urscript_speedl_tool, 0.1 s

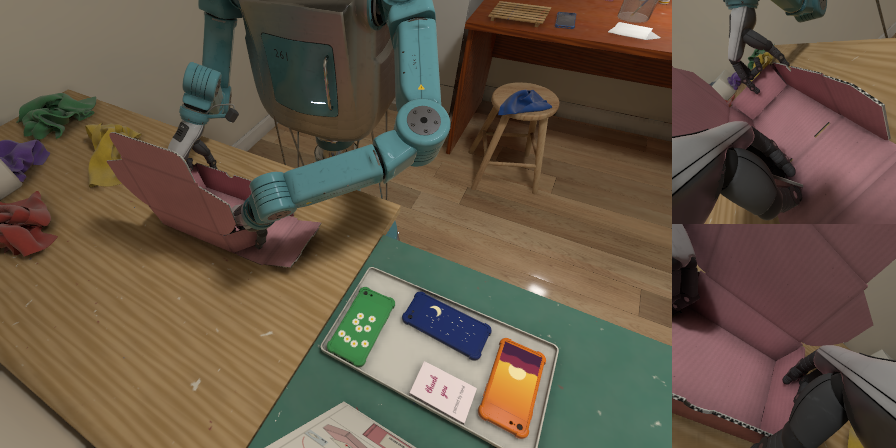R -376 603 702, 1 100 0, -68 1 -73, 55, tips 16 -1 124, 17 94 126, 6 43 75. L -223 647 530, -2 100 0, 88 1 -48, 14, tips 15 -34 123, 21 -61 125, 4 -64 125. Base. Camera 664, -5 75 66, 100 6 0

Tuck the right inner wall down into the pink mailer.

speedl(in_tool([-0.032, 0.020, -0.011, 0.02, 0.08, -0.55]), a=5) # right
rq_move(103) # right
set_thumb([0.000, 0.000, 0.000]) # right
set_index([-0.007, -0.002, -0.011]) # right
set_middle([0.000, 0.000, 0.000]) # right
speedl(in_tool([0.000, 0.004, 0.011, 0.00, 0.00, 0.00]), a=5) # left
rq_move(215) # left
set_thumb([0.000, 0.000, 0.000]) # left
set_index([0.000, 0.000, 0.000]) # left
set_middle([0.000, 0.000, 0.000]) # left
set_base([0.000, 0.000, 0.00])
